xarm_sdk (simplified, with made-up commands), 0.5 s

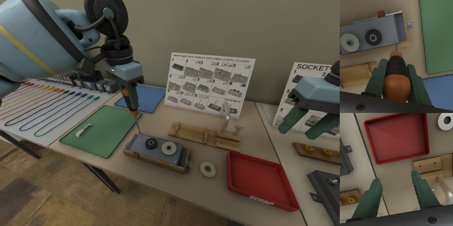R 387 -324 209, 0 0 -100, 35 94 0, 46. L 523 100 214, 0 -1 -100, 72 70 0, 29. Base. Camera 223 -5 419, 76 -4 -65, -5 -100 0
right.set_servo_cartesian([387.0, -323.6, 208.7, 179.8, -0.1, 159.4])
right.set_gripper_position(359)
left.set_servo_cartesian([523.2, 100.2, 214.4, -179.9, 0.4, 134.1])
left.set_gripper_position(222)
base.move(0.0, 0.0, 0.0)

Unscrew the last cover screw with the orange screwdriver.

right.set_servo_cartesian([387.1, -323.5, 208.6, 179.8, -0.1, 159.4])
right.set_gripper_position(363)
left.set_servo_cartesian([523.5, 100.5, 205.3, -180.1, 0.4, 139.4])
left.set_gripper_position(0)
base.move(-0.1, 0.1, 0.0)
